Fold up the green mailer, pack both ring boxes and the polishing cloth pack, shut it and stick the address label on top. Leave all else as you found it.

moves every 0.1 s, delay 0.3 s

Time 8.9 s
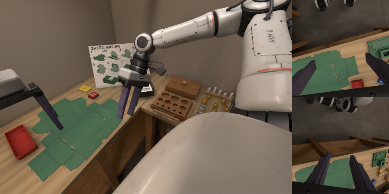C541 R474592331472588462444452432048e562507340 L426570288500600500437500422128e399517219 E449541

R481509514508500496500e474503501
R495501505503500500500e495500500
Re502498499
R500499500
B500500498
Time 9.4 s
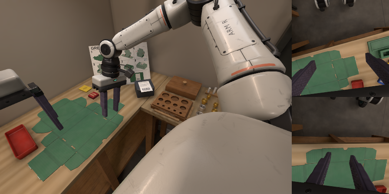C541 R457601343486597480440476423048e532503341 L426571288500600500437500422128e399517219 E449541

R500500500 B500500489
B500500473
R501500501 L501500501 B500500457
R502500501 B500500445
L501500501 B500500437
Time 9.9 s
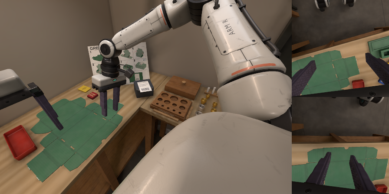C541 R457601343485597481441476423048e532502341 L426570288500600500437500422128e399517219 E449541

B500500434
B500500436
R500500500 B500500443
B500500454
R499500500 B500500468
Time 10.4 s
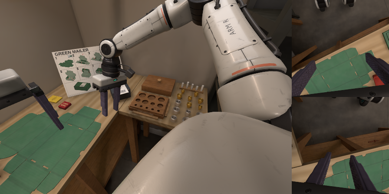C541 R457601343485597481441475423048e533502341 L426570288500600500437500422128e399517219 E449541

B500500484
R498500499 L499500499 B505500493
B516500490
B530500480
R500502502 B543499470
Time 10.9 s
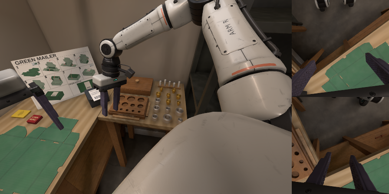C541 R457601344485597480441475423048e532502341 L426570288500600500437500422128e399517219 E449541

B552498463
B557498459
B558498458
B555498460
B548498465
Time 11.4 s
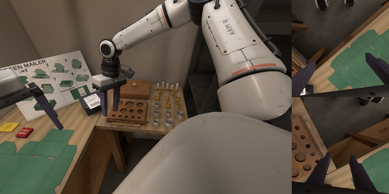C540 R457601343485597481441476423048e532502343 L426570288500600500437500422128e396517223 E449541

B538498473
B526499482
R500499499 B511500492
B501500503
B498500515
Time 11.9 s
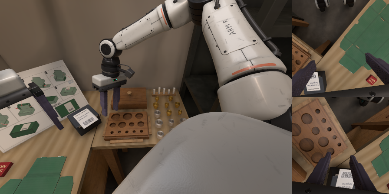C541 R457601343485597480441475423048e533502341 L426571288500600500437500422128e399517219 E449541

B499500527
R498501500 L498501500 B501500538
B501500548
L499500499 B501500557
B500500565
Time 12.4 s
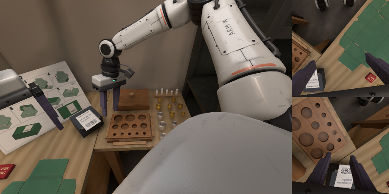C541 R456601343485597480441475423048e532502341 L426570288500600500437500422128e399517219 E449541

R499500500 B500500570
B500500573
L500500499 B500500575
B500500575
B500500572
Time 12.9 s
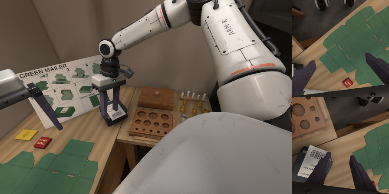C541 R456601343485597480441476423048e532502341 L425570288500600500437500422128e399517219 E449541

B500500568
B500500562
B500500554
B500500544
R501500500 B500500534
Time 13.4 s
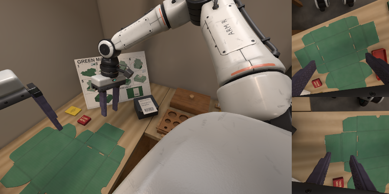C541 R456601343486597480441476423048e532502341 L425570288500600500437500422128e399517219 E449541

L501500501 B500500523
R501500501 B500500511
R501500501 L501500501
hold
hold
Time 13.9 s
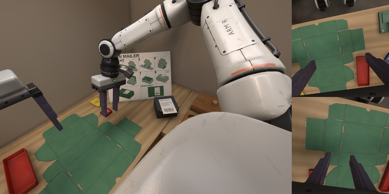C541 R456601343486597481441476423048e532502341 L425570288500600500437500422128e399517219 E449541

hold
hold
E512504
E538511
E571521
E597529
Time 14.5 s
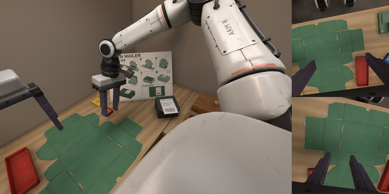C541 R456601343485597481441476423048e532502341 L426570288500600500437500422128e399517219 E449541

E606532
E594528
E564519
hold
hold
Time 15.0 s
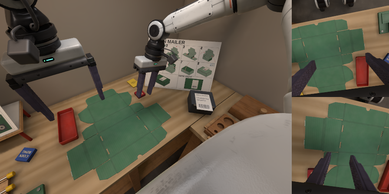C546 R494599351480597486420476445048e565500326 L447568308500600500416500445128e401515251 E467546

hold
hold
hold
hold
hold
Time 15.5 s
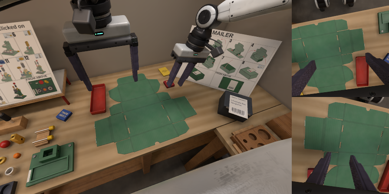C551 R528597348477597492408476469048e589498304 L471567320500600500404500471128e410513277 E483551

R501500500
R505498501500501500500
R511496503501503500500
R516493505501504499500
R522491506501505499500
R528489507501507500500
R533488506501509500500
R537488504501510500500
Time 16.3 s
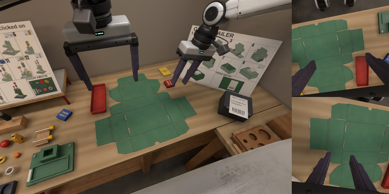C551 R532595350477597494407476473048e592498302 L471567320500600500404500471128e410513278 E483551

R539489502500510501500e524501479
R540490499500511502500e525503477
R540492496499512502500
R537495492498511504500
R533500488497511505500
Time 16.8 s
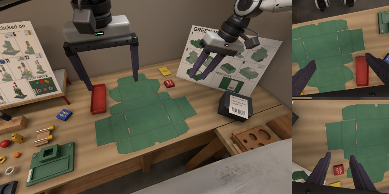C551 R553588352475597500404475490048e605498292 L471567320500600500404500471128e410513278 E483551

R527504485496510506500
R520508483495509507500
R512512483495507508500
R504515484495505509500e515539486
R498517486495503508500e511543490
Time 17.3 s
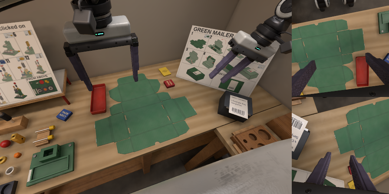C551 R571588346465594502407465512048e620508278 L471567320500600500404500471128e410513278 E483551

R492518488495500507500e507543496
R487519491496497506500e501544501 Le500501500
R485520495497495504500e496544506
R481518501499494501500e491540512
R479517504500493499500e486538517
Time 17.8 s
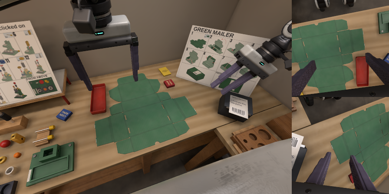C551 R571597339451587496415452521048e628530271 L471567320500600500404500471128e410513278 E483551

R477514507501491498500e482534522
R474511510501490497500e479527525
R472507512502490496500
R471503513503490495500
R471500513504490494500
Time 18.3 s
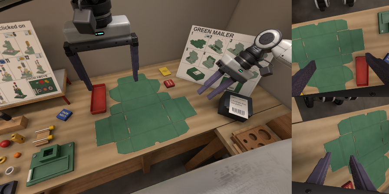C551 R559606340451586488413452509048e622552278 L471567320500600500404500471128e410513278 E483551

R472496514505490493500
R473492514505490493500
R475490513505491493500e475497524
R478489512506492493500e478493521
R481488512506494493500
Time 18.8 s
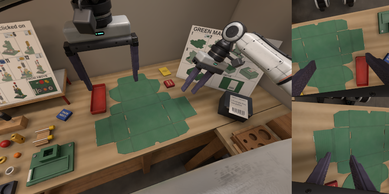C551 R545606347463591485408461490048e607561294 L471567320500600500404500471128e410513278 E483551

R483488510505495494500
R486488509505495495500
R489490508504496495500
R491492505503497496500
R494494504503498498500
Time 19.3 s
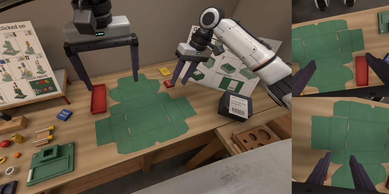C551 R532600354478597490407476473048e594559305 L471567320500600500404500471128e411513278 E483551

R497496502
hold
hold
R500502501 L499504502500500500460
R498510505500500499500e499497502 L492521510500500499460
